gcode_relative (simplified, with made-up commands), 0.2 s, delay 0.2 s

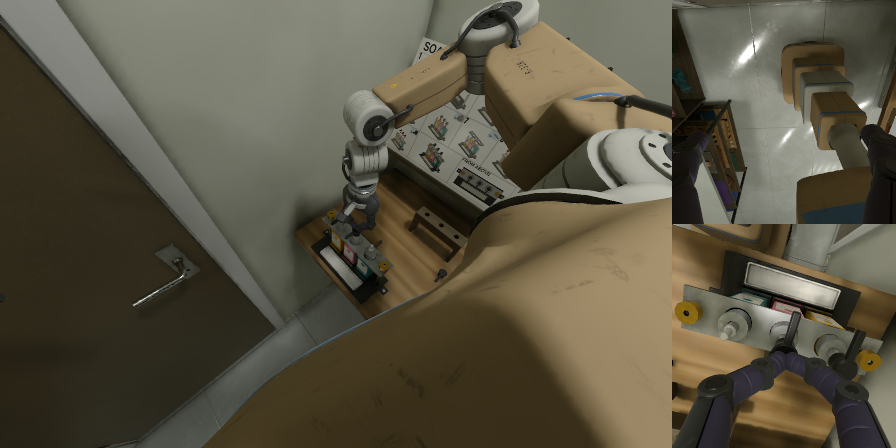R 314 -327 1045, 0 -1 -100, 97 24 0, 0, tips 0 -4 145, 0 6 145. L 332 231 1363, -18 0 -98, 0 -100 0, 126, tips 0 75 146, 0 -74 147. Base. Head -40 55. Camera 69 -47 1583, 44 -37 -82, -64 -77 0

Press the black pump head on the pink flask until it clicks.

T1 G91 G1 X0.3 Y-0.7 Z6.4
T2 G91 G1 X0.7 Y-0.3 Z-0.2
